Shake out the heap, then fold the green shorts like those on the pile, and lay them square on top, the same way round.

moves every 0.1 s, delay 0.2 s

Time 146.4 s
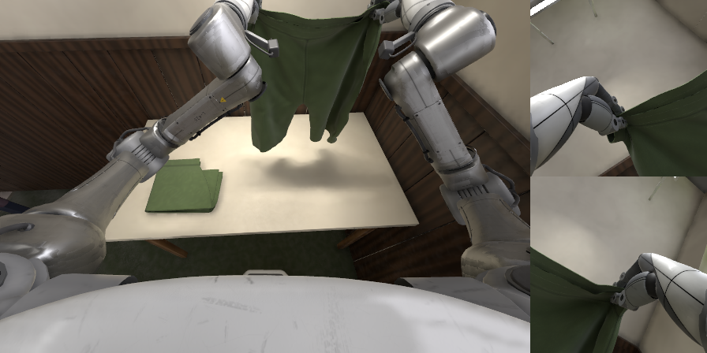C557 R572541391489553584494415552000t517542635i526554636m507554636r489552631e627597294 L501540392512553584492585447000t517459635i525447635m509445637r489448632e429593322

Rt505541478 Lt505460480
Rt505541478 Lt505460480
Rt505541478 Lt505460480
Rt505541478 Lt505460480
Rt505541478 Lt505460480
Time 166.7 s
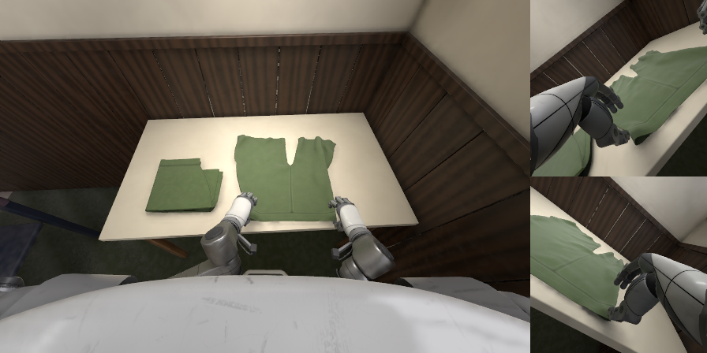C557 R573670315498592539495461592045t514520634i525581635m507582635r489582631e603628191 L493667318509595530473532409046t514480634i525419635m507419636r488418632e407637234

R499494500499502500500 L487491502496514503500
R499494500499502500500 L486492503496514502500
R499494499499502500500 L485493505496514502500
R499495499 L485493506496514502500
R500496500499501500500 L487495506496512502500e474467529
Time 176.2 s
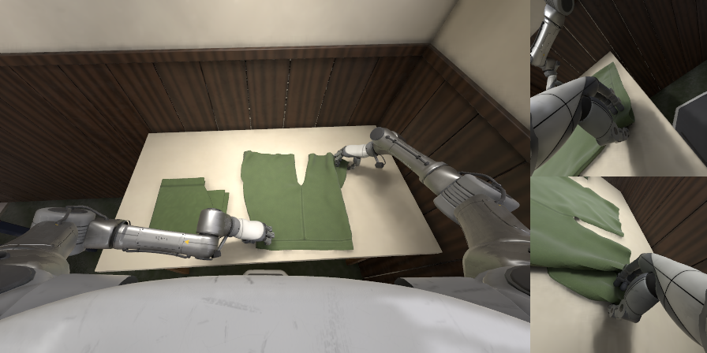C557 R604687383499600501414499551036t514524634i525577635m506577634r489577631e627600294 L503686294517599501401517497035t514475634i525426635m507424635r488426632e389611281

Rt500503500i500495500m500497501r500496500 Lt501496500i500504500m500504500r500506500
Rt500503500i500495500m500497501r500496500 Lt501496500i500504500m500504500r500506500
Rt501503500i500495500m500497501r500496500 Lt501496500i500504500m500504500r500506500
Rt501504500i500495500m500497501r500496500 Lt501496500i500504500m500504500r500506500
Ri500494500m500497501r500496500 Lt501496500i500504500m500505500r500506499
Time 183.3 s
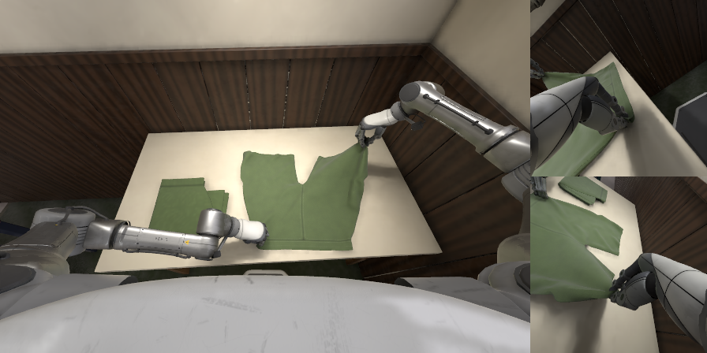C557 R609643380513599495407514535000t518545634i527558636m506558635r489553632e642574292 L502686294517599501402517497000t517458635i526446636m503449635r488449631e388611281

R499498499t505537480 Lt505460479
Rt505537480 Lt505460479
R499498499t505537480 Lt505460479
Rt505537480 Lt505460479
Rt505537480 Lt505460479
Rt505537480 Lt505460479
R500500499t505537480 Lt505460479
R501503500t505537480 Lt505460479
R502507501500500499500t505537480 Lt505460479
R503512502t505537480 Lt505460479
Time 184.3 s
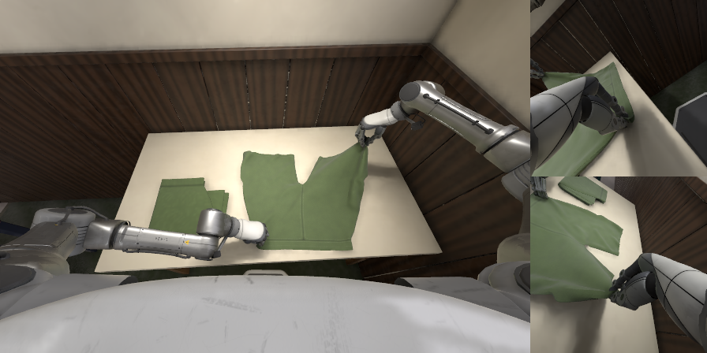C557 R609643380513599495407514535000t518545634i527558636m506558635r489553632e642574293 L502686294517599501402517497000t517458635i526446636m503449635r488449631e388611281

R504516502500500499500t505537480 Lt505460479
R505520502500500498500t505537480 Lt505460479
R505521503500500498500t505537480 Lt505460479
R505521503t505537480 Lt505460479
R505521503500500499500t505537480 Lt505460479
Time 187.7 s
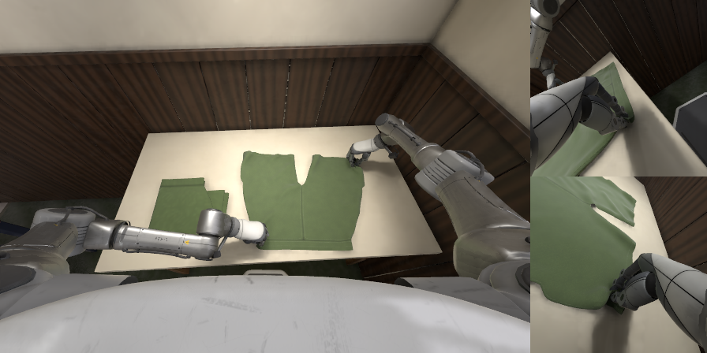C557 R618685386513599495407514535000t518546634i527559636m506559634r489556632e616594307 L502686294517599501402517497000t517458635i526446636m503449635r488449631e388611281

Rt499492500i499507500r500507499 Lt505460479
Ri499501500m500503500 Lt505460479
Lt505460479
Rt500501500 Lt505460479
Lt505460479
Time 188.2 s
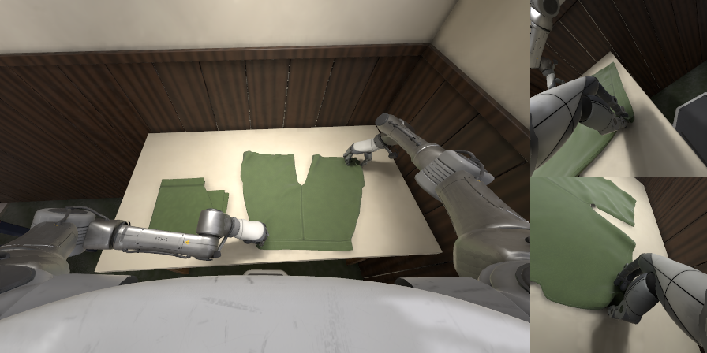C557 R618686386513599495407514535042t514521634i525580635m507579635r489579632e616594307 L502686294517599501402517497000t517458635i526446636m503449635r488449631e388611281

Lt505460479
Lt505460479
Lt505460479
Lt505460479
R499497498 Lt505460479
R499491498 Lt505460479
R499484498e512492496 Lt505460479
R498475498 Lt505460479
R497467498 Lt505460479
R494465498 Lt505460479
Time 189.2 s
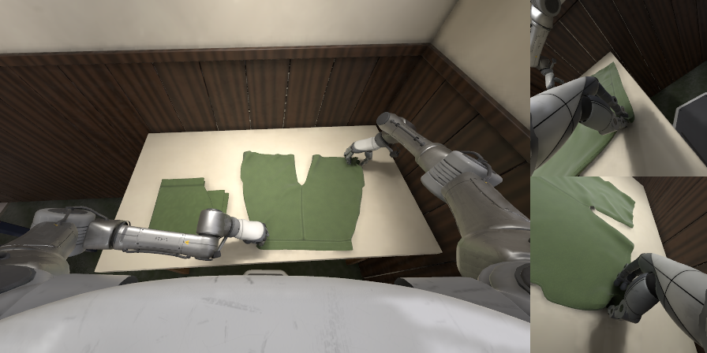C557 R618682386513599495407514535041t514522634i525579635m506579635r489580632e620592305 L502686294517599501402517497000t517458635i526446636m503449635r488449631e388611281

R490467498501499501500 Lt505460479
R481469499502498502500 Lt505460479
R472471499503497502500 Lt505460479
R463473499504497502500e508491498 Lt505460479
R457476499503497502500 Lt505460479
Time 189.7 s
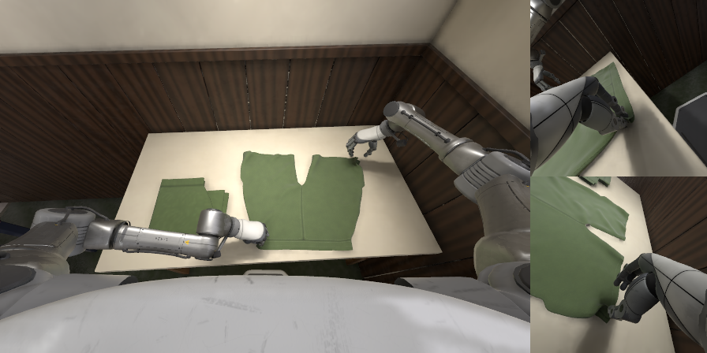C557 R613665386513599497407513533041t514522634i525579635m506579635r489580632e631586299 L502686294517599501402517497000t517458635i526446636m503449635r488449631e388611281

R452480499503497502500 Lt505460479
R451484499503497502500 Lt505460479
R453490500504497502500 Lt505460479
R456495500504497502500 Lt505460479
R457498500503497502500 Lt505460479
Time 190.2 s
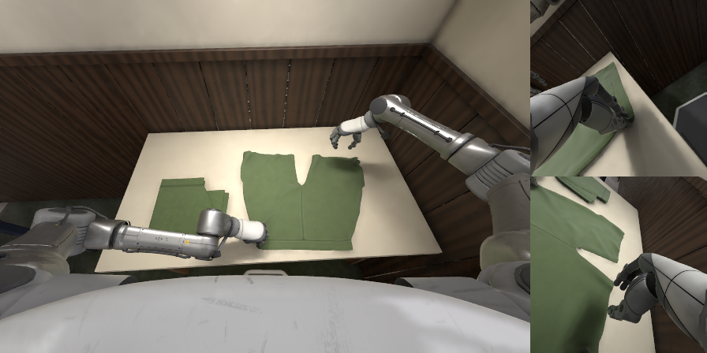C557 R589654386510599504405509529041t514522634i525579635m506579635r489580632e634583298 L502686294517599501402517497000t517458635i526446636m503449635r488449631e388611281

R457498501504497502500 Lt505460479
R457499501504497502500 Lt505460479
R457499501504497502500e483507512 Lt505460479
R457499502504498501500 Lt505460479
R456499503504498501500 Lt505460479
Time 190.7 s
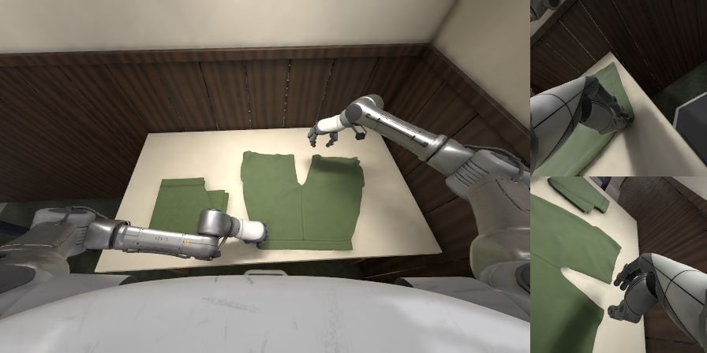C557 R568653387507599511403504524041t514522634i525579635m506579635r489580632e627588302 L502686294517599501402517497000t517458635i526446636m503449635r488449631e388611281

R455499503504497502500 Lt505460479
R456499503504497502500 Lt505460479
R456499503504497502500 Lt505460479
R456499502504497501500 Lt505460479
R457499502504497501500 Lt505460479
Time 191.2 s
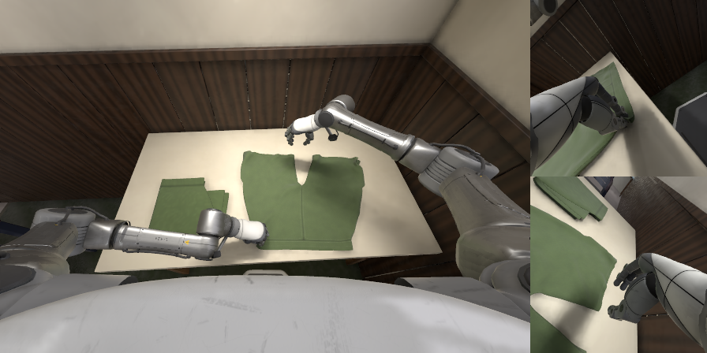C557 R542653390503598518402500519041t514522634i525579635m506579635r489580632e616592309 L503686294517599501402517497000t517458635i526446636m503449635r488449631e389611281

R458499502504498501500 Lt505460479
R458501502504498501500 Lt505460479
R458504501503498500500 Lt505460479
R459508501503498500500 Lt505460479
R459510501503498500500 Lt505460479
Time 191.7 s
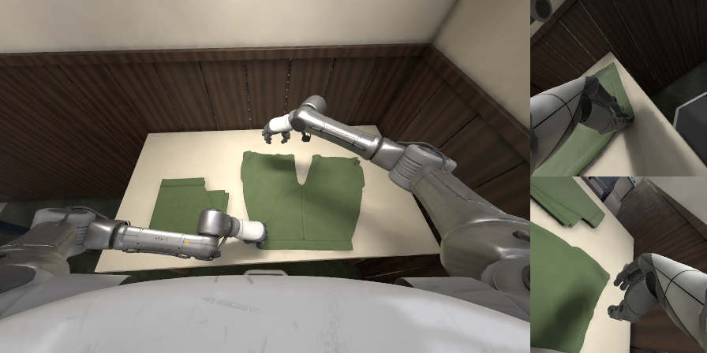C557 R520653392501597524401497514041t514522634i525579635m506579635r489580632e601596314 L503686294517599501402517497000t517458635i526446636m503449635r488449631e389611281

R460513501503499500500 Lt505460479
R460515501503499500500 Lt505460479
R463515501503499500500 Lt505460479
R469513501502499500500 Lt505460479
R477510500502499500500 Lt505460479
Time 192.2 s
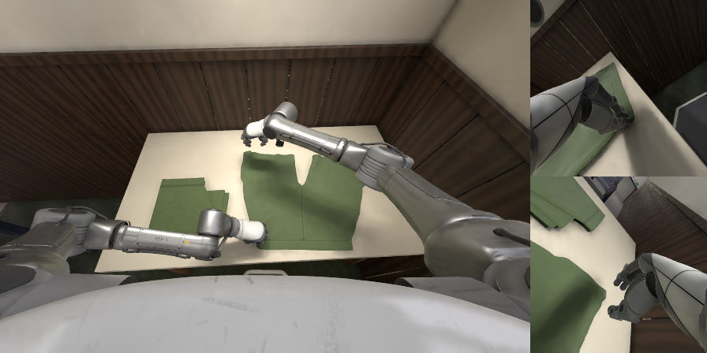C557 R495660394500596528401497511041t514522634i525579635m506579635r489580632e582600318 L503686294517599501402517497000t517458635i526446636m503449635r488449631e389611281

R484507499502499500500 Lt505460479
R493503499 Lt505460479
R499500499 Lt505460479
Lt505460479
Lt505460479
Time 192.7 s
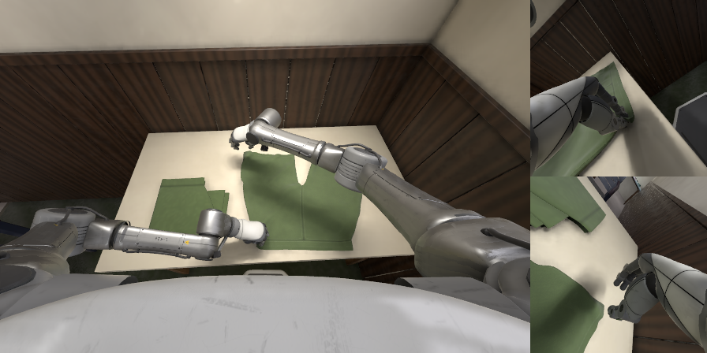C557 R484665394500595530400497509041t514522634i525579635m506579635r489580632e570602318 L503686294517598501402517497000t517458635i526446636m503449635r488449631e389611281

Lt505460479
Lt505460479
R502499499 Lt505460479
R503500499 Lt505460479
Lt505460479
Lt505460479
Lt505460479
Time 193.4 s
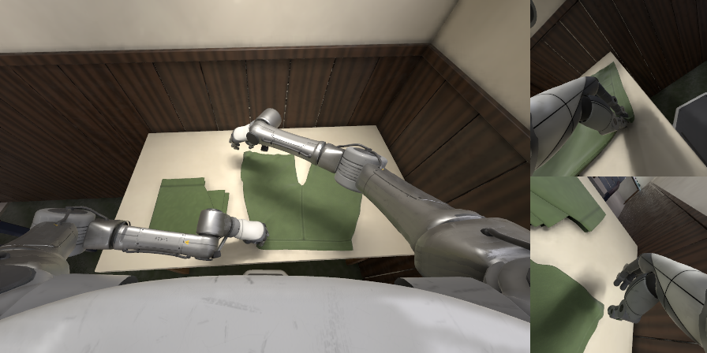C557 R484665395500595531400497509041t514522634i525579635m506579635r489580632e570602318 L503686294517598501402517497000t517458635i526446636m503449635r488449631e389611281

Lt505460479
R501500499 Lt505460479
R501503499 Lt505460479
R501507499 Lt505460479
R501512499500499500500 Lt505460479
R501516499 Lt505460479
R501519499500499499500 Lt505460479
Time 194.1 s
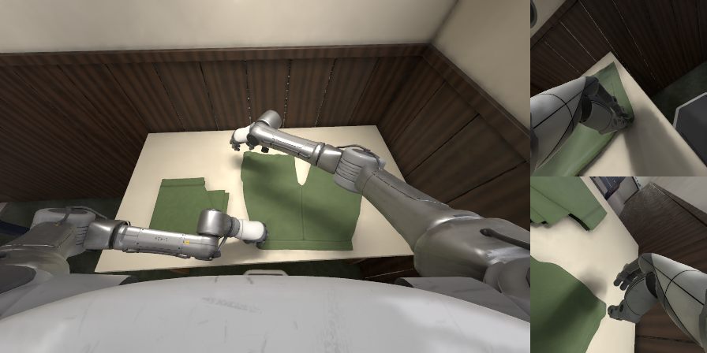C557 R484668395500595531400497509041t514522634i525579635m506579635r489580632e569602318 L503686294517599501402517497000t517458635i526446636m503449635r488449631e389611281

R502521499500499499500 Lt505460479
R501522499499499500500 Lt505460479
R502521499 Lt505460479
R501518499500499500500 Lt505460479
R501515498 Lt505460479
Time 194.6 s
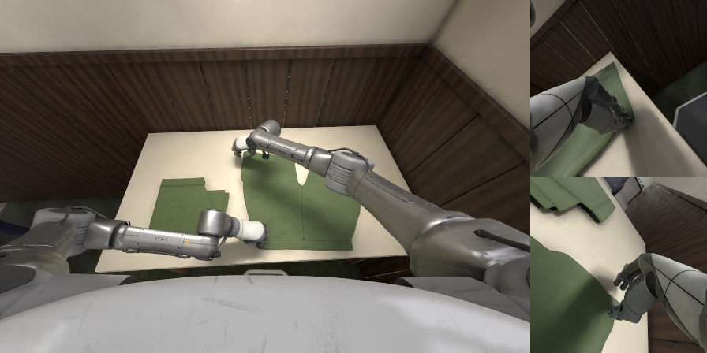C557 R484679395500596529400498507041t514522634i525579635m506579635r489580632e563604317 L503686294517599501402517497000t517458635i526446636m503449635r488449631e389611281

R501510498 Lt505460479
R502506498 Lt505460479
Lt505460479
Lt505460479
Lt505460479
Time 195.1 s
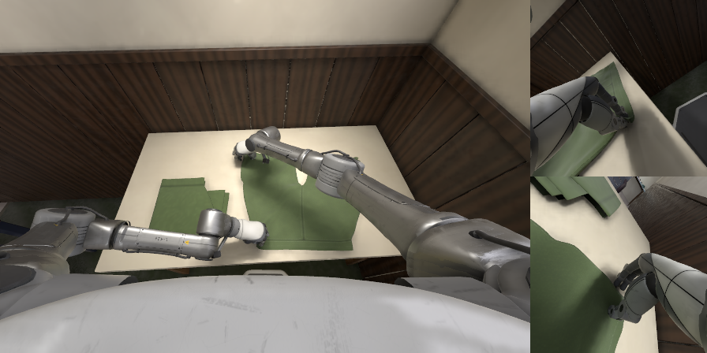C557 R484687395500596529400498506041t514522634i525579635m506579635r489580632e557605316 L503686294517598501402517497000t517458635i526446636m503449635r488449631e389611281

Lt505460479
Rt500502500i500498500m500498500r500497500 Lt505460479
Rt501505500i500496500m500495500r500495500 Lt505460479
Rr500495500 Lt505460479
Rt501504500i500496500m500495500r500495500 Lt505460479
Rt501503500i500496500m500495500r500495500 Lt505460479
Rt501503500i501495500m500495500r500495500 Lt505460479
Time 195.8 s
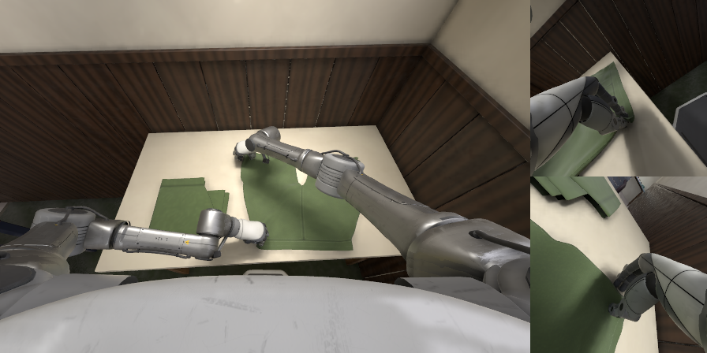C557 R484687395500596529400498506033t515527634i524577635m506575635r489575632e557605316 L503686294517598501402517497000t517458635i526446636m503449635r488449631e389611281

Rt501503500m500495500r500494500 Lt505460479
Rt501504500i500495500m500495500r500494500 Lt505460479
Ri500494500m500495500r500494500 Lt505460479
Rt501504500i500494500m500495500r500494500 Lt505460479
Ri500493499m500495500r500494500 Lt505460479
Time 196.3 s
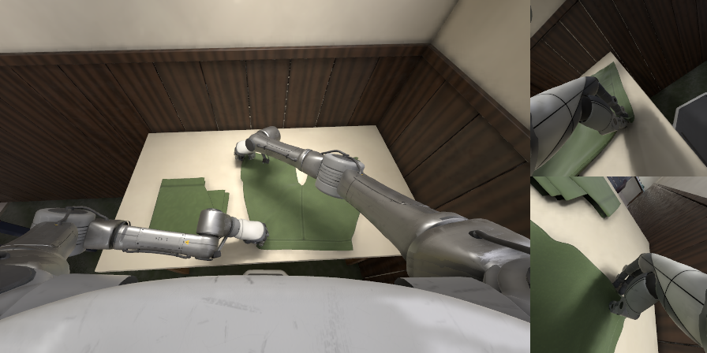C557 R484687395499596529400497506023t515531634i525574636m506567635r489566632e556605316 L503686294517598501402517497000t517458635i526446636m503449635r488449631e389611281

Rt501504500i500493499m500495500r500494500 Lt505460479
Rt501504500i500493499m500495500r500494500 Lt505460479
Rt501504500i500495500m500495500r500494500 Lt505460479
Rt501504500i500495500m500495500r500494500 Lt505460479
Rt501504500i500495500m500495500 Lt505460479
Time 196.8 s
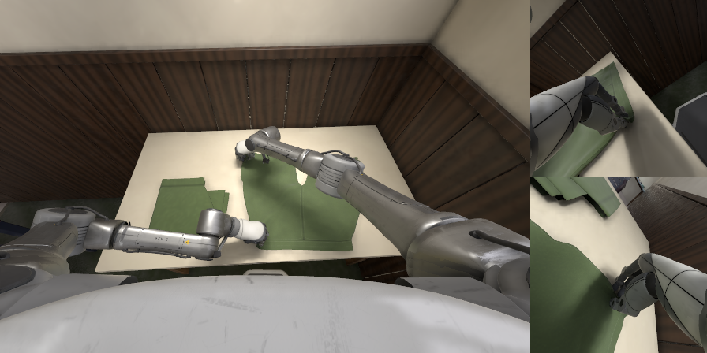C557 R484687395500596529400498506010t516536634i525566635m506559636r489556632e557605316 L503686294517598501402517497000t517458635i526446636m503449635r488449631e389611281

Rt501504500i500494499m500494499 Lt505460479
Rt501504500i500493499 Lt505460479
Rt501505500m500497499 Lt505460479
Rt501506500i500494500 Lt505460479
Rt500503499i500494499m500497499 Lt505460479
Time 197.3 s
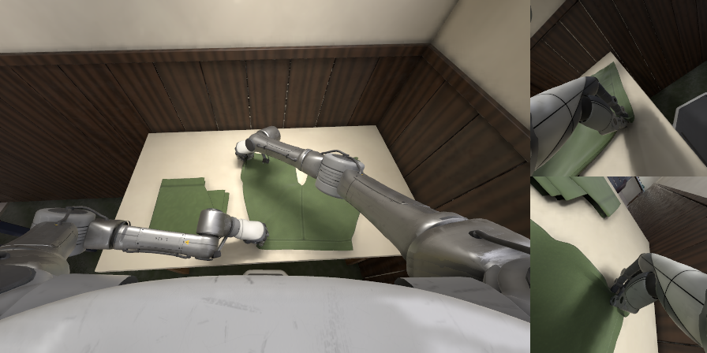C557 R484686395500596530400498506002t517539635i525561636m507554636r489552632e556605316 L503686294517598501402517497000t517458635i526446636m503449635r488449631e389611281

Ri500493499 Lt505460479
R503502498i499492499 Lt505460479
Rt502517495i498493497m499495497 Lt505460479
Rt504532488i496487493m499491495 Lt505460479
Rt506543479i495481490m499487493 Lt505460479
